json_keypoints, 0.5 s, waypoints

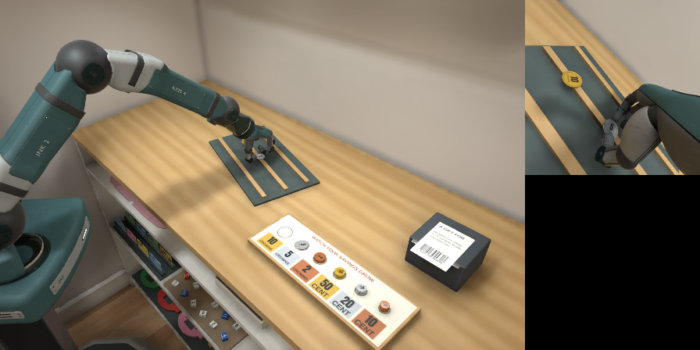R 561 433 12, 0 0 -100, 77 64 0, 14, tips 17 26 106, 17 66 108, 6 44 74. Camera 605 -563 694, -3 80 -60, 100 0 -6
{"arm": {"points": [561.1, 433.2, 132.3, 548.0, 422.3, 12.3, 573.9, 443.7, 12.3], "thumb": [17.1, 26.1, 106.2], "index": [17.4, 65.8, 107.9], "middle": [5.8, 43.7, 73.8]}}

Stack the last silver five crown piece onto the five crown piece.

{"arm": {"points": [561.6, 431.0, 142.8, 550.2, 421.3, 22.8, 572.6, 439.9, 22.7], "thumb": [17.4, 28.4, 105.4], "index": [18.2, 62.0, 106.4], "middle": [6.5, 43.8, 68.1]}}
